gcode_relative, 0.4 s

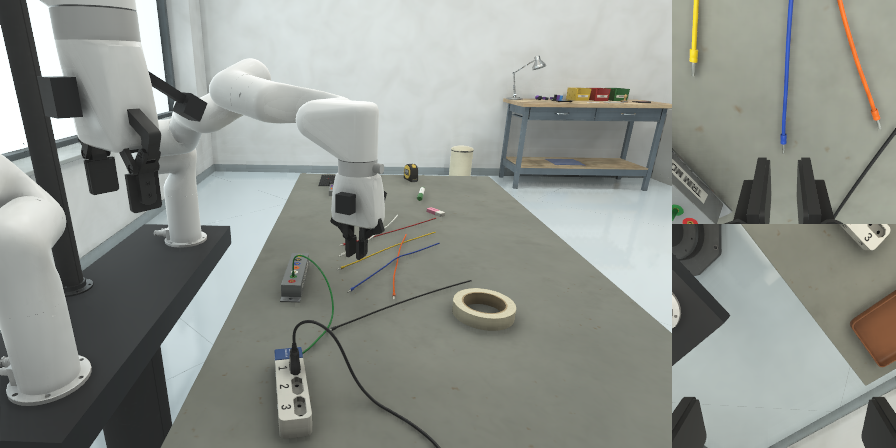R 331 -491 314, 0 0 -100, 78 -62 0, 89. L 589 -107 97, 1 -1 -100, 86 -50 1, 16. Camera 582 -951 446, -4 94 -34, 100 4 1

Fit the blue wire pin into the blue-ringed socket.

T2 G91 G1 X0.6 Y-1.0 Z-53.3 A0.4 B0.5 C-1.2 S16.0
